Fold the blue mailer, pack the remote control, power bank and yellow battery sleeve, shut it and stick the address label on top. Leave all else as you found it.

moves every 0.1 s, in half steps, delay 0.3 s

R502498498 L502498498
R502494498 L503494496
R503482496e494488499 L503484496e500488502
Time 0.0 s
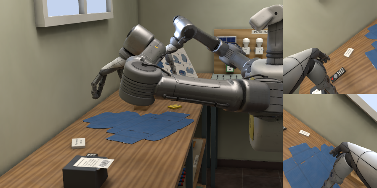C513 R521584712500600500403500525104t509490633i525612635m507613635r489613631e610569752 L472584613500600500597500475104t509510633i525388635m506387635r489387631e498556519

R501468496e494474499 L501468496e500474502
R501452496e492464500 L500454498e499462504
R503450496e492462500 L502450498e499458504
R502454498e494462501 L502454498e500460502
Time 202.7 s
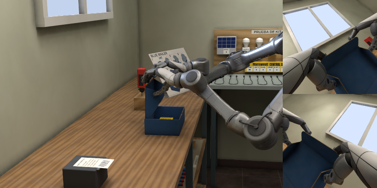C513 R518594737426565483437424485053t513517634i525586635m507585635r489587632e632585812 L509594693438564545551577461053t513483634i525414636m507414635r489413631e604620602

R537536489i500498500e522526500 L538536493500500498500i500503499
R536540491500500498500i500497500 L536542493499500496500i500504499
R536540495501500494500i500497500 L534544490497500493500i499505499
R535540497502500490500t500500501i500497500 L533544488493500493500t500500499
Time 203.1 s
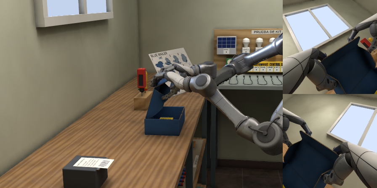C513 R526598734425564483438423485053t513517634i525588635m507585635r489587632e637589813 L518597692438564545551577462054t513483634i525411636m507414635r489413631e612625601

R535540501503500486500 L532542484492500490500t500501500
R534542505503500484500i500499500 L528540481490500488500i500504500e509494467
R526532505502500488500 L522532482492500488500
R514516503t500501499 L513516488t500499500i500504501
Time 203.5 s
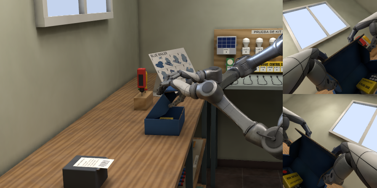C513 R533606733428567483435426485052t513517634i525585635m507585635r489587632e642592814 L525606690440567544554574460053t513483634i524413635m507414635r489413631e620629598

Lt500498500
R502498500502500498500
Li500504500
R502496498500500500500
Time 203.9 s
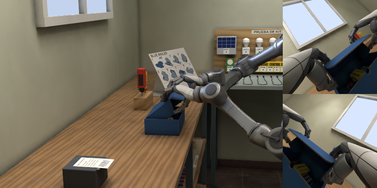C513 R539613734433573484429431484053t513516634i525586636m507585635r489587632e644592816 L529613687445573541559568457055t513485634i525414636m507414635r489413631e622629593

R500498498t500501500 Lt500498500
R502490509t500503500i500498500m500499500r500496500e498486508 Li500504499
R507476526500500498500t501509499i499495499m500497499r500493500 Lt500497500
R510450533502500492500t501511499i499494499
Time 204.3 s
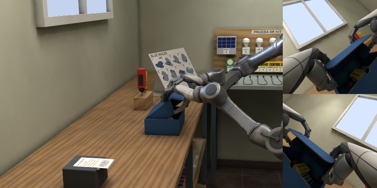C513 R539613735434573485429432483054t513516634i525586636m507585635r489587632e644591816 L529613687445573540559568457055t513485634i525414636m507414635r489413631e622629593

R512420521503500486500t501510499i500495500m500497500r500501500
R509414496503502482500t499495501i501503501m500501501e462400517
R507448485505504487500e465434503
R502482488e478474496
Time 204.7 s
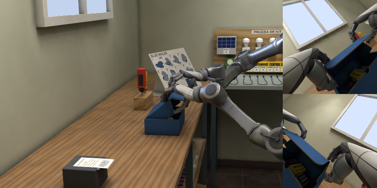C513 R540607739436575485427434483041t514524633i524580635m507583634r489581632e645585820 L529613687445573540559568456054t513485634i525414635m507414635r489413631e622629593

Ri500501500
hold
R503494495500502498500 L502498500
R503484482501504494500 L502498500
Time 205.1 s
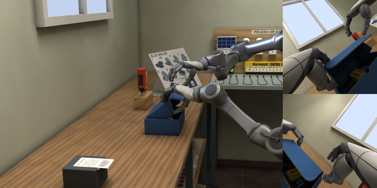C513 R541598738442580487422440483049t513518634i525584636m507584635r489584632e640572822 L529613687445573540559568457054t513484634i525414635m507414635r489413631e622629593

R501476462500510488500 Lt501497499i499504500
R497484430501518484500 L502498500
R495494403502522480500e389500411
R493502391504526480500e382502393 Li500504500
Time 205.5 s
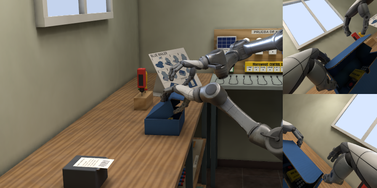C513 R541596736444582489420442485050t513518634i525584636m507584635r489584632e638570821 L529613687445573540559568456054t513484634i525414635m507414635r489413631e622628593

R493506401503524482500e397502390 Lt500498500
R497520432502516488500
R501532464501508494500 L501494494t500500501i500502500m500502500r500502500
R504544489500504498500 L496480479t500495500i500503500r500506500
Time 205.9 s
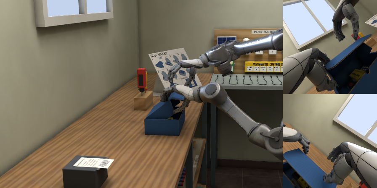C513 R540596718454589498411454498050t513518634i525584636m507584635r489584632e618569806 L529613687445573540559568457052t513483633i524415635m507414635r489413631e621629593

R505542497 L494458466496500497500t501490499i500506499m500503499r500506500
R504528501 L498424471492500490500t500499500i500499500m500501500r499500500
L496410487487504483500t500501500i500502500m500502500r500501500
L482424509485512483500t500500501i500502501m500504501r500502500
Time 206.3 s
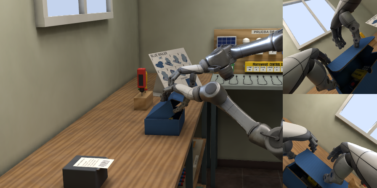C513 R540602711458591501409458503049t513518634i525584636m507584635r489584632e610574795 L529612685445573540559568456051t513483634i525416636m507416635r489415631e621628591

L460454525485520485500t500498500i500502500m499500500
L442480535485528485500t500501500i500501500m500501500r500501500
L432492544485532485500t500499500i500501500m500502500r500501500
L428500545485534485500t500493499i500505499
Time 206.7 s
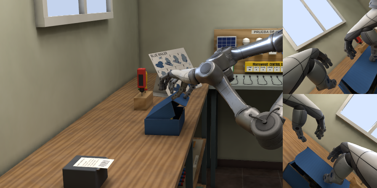C513 R540605711458591501409458503049t513518634i525584636m507584635r489584632e611576795 L526596683455582536563557448043t514479634i525420636m507419635r489419631e605612584

L430504547486534487500t500500501i500501500m500501500
L435514550486532489500t500500501m500501500
L444526558487528491500t500502500
L452542568489524494500
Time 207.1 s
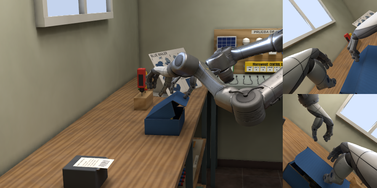C513 R540605711458591501409458503049t513518634i525584636m507584635r489584632e611576795 L513596691473590534554544428037t514475634i525423635m506421635r489421631e588591585

L459556573491520494500
L465568577491518496500
Rt500499500 L469572575490518498500
L476576569490516498500
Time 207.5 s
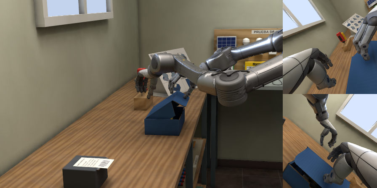C513 R540605711458591501409458503049t513518634i525584636m507584635r489584632e611576795 L503601701484594531543535417039t514477634i525421636m506421635r489421631e576577598

L488578553492512498500
L505580527
L515572507498502502500
L513544498
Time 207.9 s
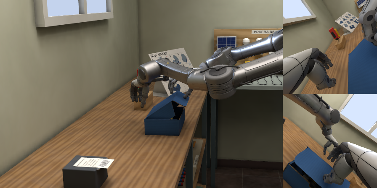C513 R540605711458591501409458503050t513518634i525584636m507584635r489584632e611576794 L496615716491596526533528410039t514477634i525421636m506422635r489421631e571576620

hold
hold
L504498499500500500500
hold
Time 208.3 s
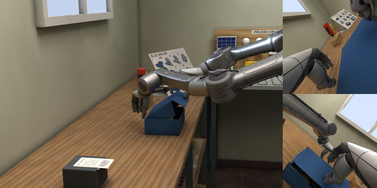C513 R540605711458591501409458503050t513518634i525584636m507584635r489584632e611576795 L497629719492597524530526408039t514477634i525421636m506422635r489421631e573581626

hold
L504496499
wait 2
R496508501 L515502497
R487516502 L525504495
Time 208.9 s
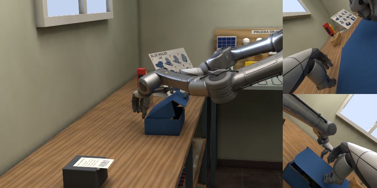C513 R540605711458591501409458503050t513518634i525584636m507584635r489584632e611576795 L497629719492597524530526408039t514477634i525421636m506422635r489421631e573581626

R483520503e500502498 L522504494
R483518503t500502500 L511500498
R483514505t501504499
R481514504t501505499 Lt500502501
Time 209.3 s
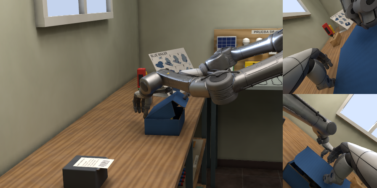C513 R539607711458591501409458503051t513516634i525584636m507584635r489584632e611577794 L499630719492597524530526408039t514477634i525421636m506422635r489421631e574582624

R481510504
R481510504t501506500
R491514502501500504500t501507500 Lt500502500
R504520501500500508500t501508500
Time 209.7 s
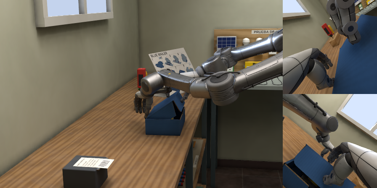C513 R535610712458591501409458503053t513514634i525584636m507584635r489584632e611577794 L500630718492597524530525408038t514476634i525421636m506422635r489421631e574582623

R511524498500500508500
R509524498500500508500t501506500
R508522500500500508500
R508524500e508518500
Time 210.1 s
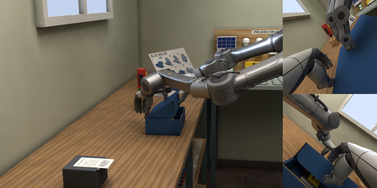C513 R533613712456590501410456503051t513517634i525584636m507584635r489584632e612579794 L500630718492597524530525408039t514477634i525421636m506422635r489421631e574582623

R508522500e504512499
R506520499500500498500t500502501e502508498 Lt500502500
R508510500499500485500i499498500e494490499
R513502498500500471500i499497499
